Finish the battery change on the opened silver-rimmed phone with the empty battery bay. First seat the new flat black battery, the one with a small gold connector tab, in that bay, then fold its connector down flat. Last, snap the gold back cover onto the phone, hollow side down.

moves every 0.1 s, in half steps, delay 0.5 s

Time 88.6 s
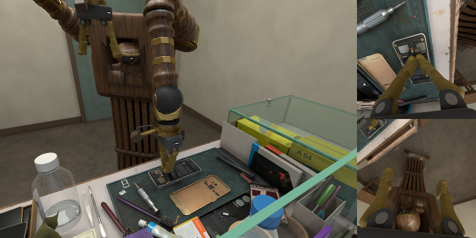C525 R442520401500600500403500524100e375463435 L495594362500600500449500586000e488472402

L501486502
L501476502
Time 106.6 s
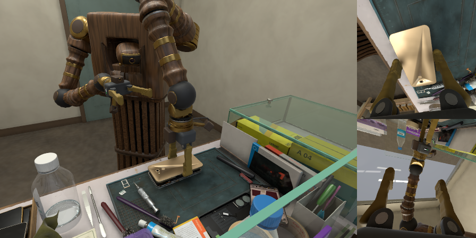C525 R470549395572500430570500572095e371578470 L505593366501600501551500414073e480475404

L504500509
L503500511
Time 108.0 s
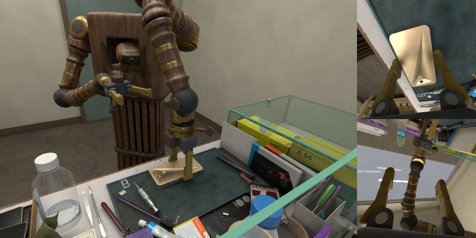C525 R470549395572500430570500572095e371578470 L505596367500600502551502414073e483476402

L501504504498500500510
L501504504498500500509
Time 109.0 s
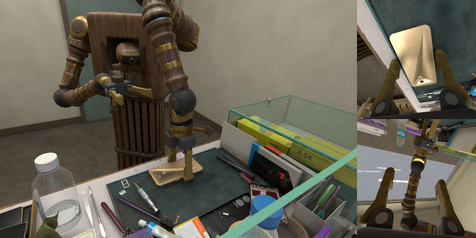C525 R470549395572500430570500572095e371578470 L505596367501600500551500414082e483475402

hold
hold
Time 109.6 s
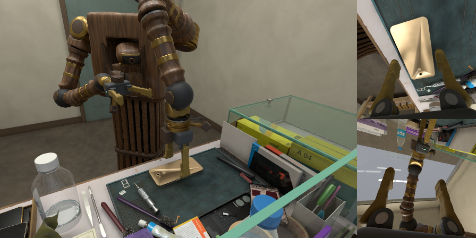C525 R470549395572500430570500572095e371578470 L502592365500600500551500414082e480473405

L501498504500500500460
L501498504500498502460
L503498505500498502460
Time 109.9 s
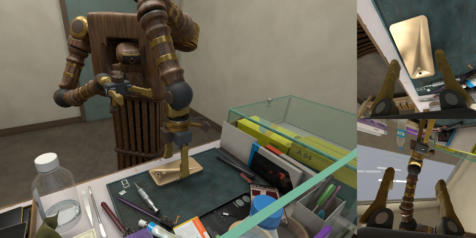C525 R470549395572500430570500572095e371578470 L502592365500600500551500414082e480473405

hold
hold
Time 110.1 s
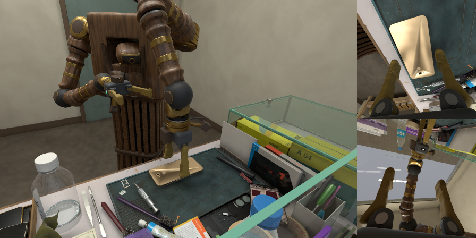C525 R470549395572500430570500572095e371578470 L502592365500600500551500414070e480473405

L501500502
hold
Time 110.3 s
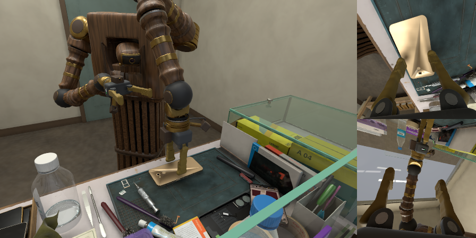C525 R470549395572500430570500572095e371578470 L502592365500600500551500414031e480473405

L501510502
L501520504
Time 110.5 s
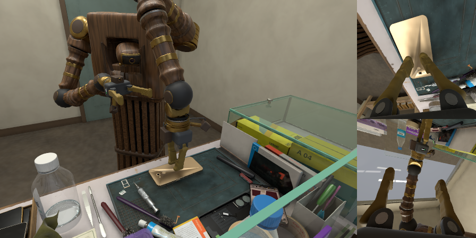C525 R470549395572500430570500572095e371578470 L502592365500600500551500414000e480473405

L501528504
L501530504
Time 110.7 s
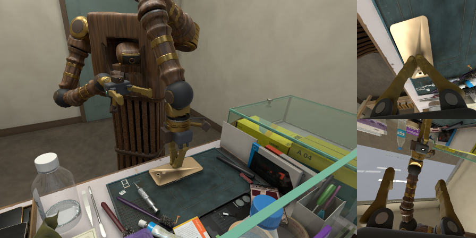C525 R470549395572500430570500572095e371578470 L502592365500600500551500414000e480473405

L501530502
L501532504
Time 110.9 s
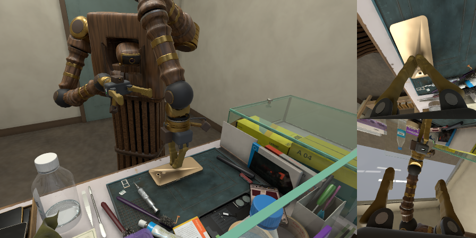C525 R470549395572500430570500572095e371578470 L502592365500600500551500414000e480473404

L501532504
hold
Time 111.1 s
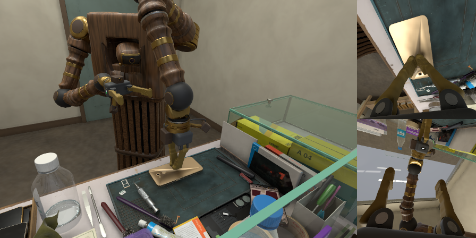C525 R470549395572500430570500572095e371578470 L502594365500600500551500414000e481475403

hold
hold
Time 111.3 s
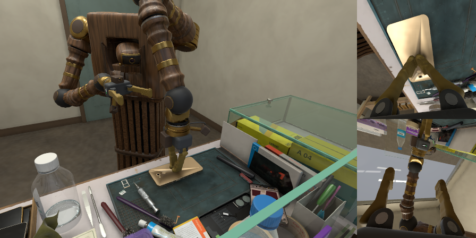C525 R470549396572500430570500572095e371578470 L502595365500600500551500414000e481476403

L503518503
L501504504
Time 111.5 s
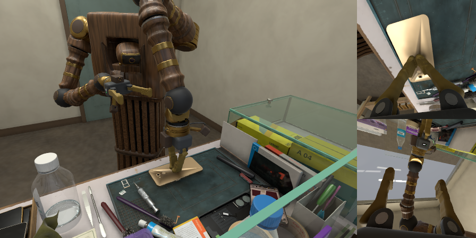C525 R470549396572500430570500572095e371578470 L502596365500600499551500414000e481476403

L501488504
L501472504500500500500e478510505
L501460504e475504508
R501498504 L501458504
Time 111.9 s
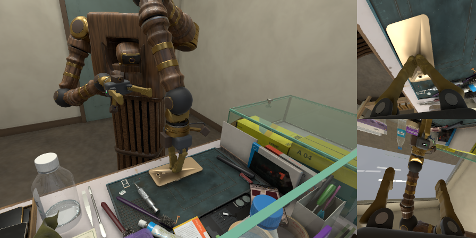C525 R470549396572500430570500572095e371578470 L502596365500600499551500414000e481476403

L501472502
hold
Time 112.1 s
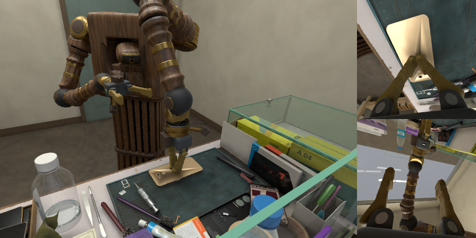C525 R470550395572500430570500572095e371578470 L502596365500600500551500414000e481475403

hold
hold
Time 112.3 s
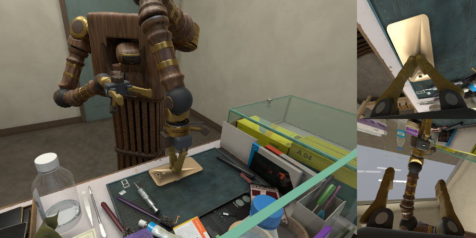C525 R470550395572500430570500572095e371578470 L502594365500600500551500414000e480474404

hold
L503482511500500500540e499508496
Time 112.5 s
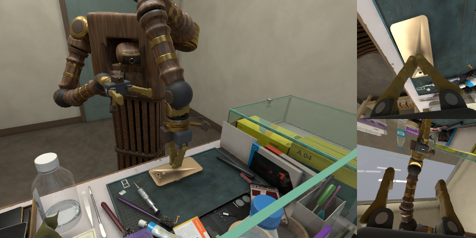C525 R470549395572500430570500572095e371578470 L502590365500600500551500414000e479472406

L504464519500500500540e505486505
L503438530500500500540
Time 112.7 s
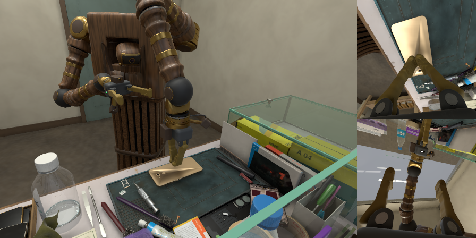C525 R470549395572500430570500572095e371578470 L502589365500600500551500414000e479472406

L503422538500500500540e501452529
L504412542500500500540e501446537
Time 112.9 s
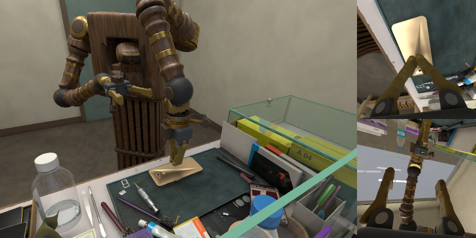C525 R470549395572500430570500572095e371578470 L502589365500600500551500414000e479472406

L504414542500500500540e499450539
L506428534500500500528e500462533
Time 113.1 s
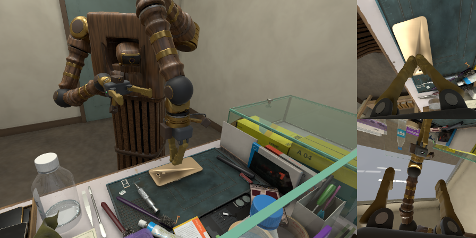C525 R470549395572500430570500572095e371577470 L502587366500600500551500414011e480469407

L504444528e504476519
L502466517e503494505
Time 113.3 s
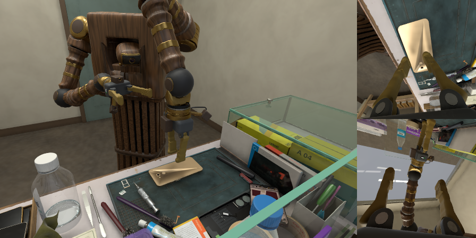C525 R470549395572500430570500572095e371578470 L502581368500600500551500414050e480463410

Le498510491
hold
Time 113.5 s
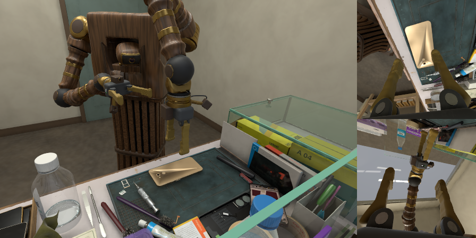C525 R470549395572500430570500572095e371577470 L502576371500600500551500414077e481460412

hold
hold
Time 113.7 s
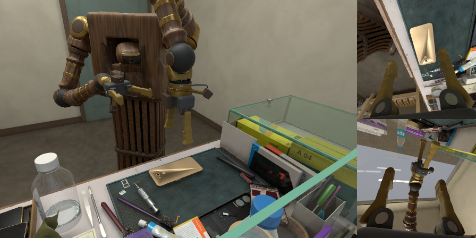C525 R470549395572500430570500572095e371578470 L503569374500600500551499414095e482452418

hold
hold
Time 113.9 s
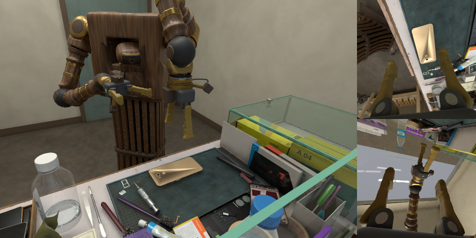C525 R470549395572500430570500572095e371578470 L503567375500600500551500414095e483450420

hold
hold
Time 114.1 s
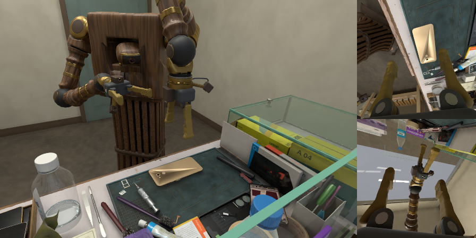C525 R470549395572500430570500572095e371578470 L503567375500600500551500414095e483450420

hold
hold
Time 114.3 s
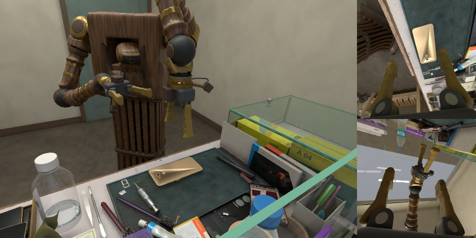C525 R470549395572500430570500572095e371578470 L503567375500600500551500414095e483450420

hold
hold
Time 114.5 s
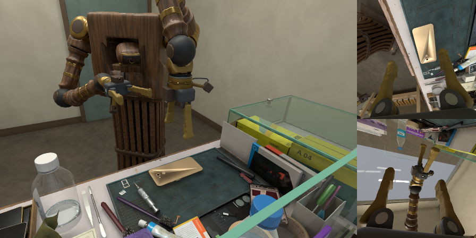C525 R470549395572500430570500572095e371578470 L503567375500600500551500414095e483450420

hold
hold
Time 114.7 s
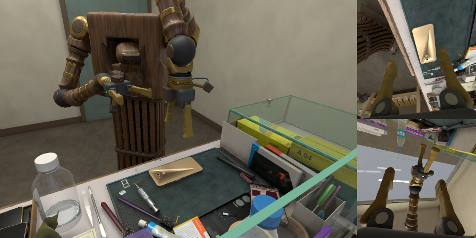C525 R470549395572500430570500572095e371578470 L503567375500600500551500414095e483450420

done
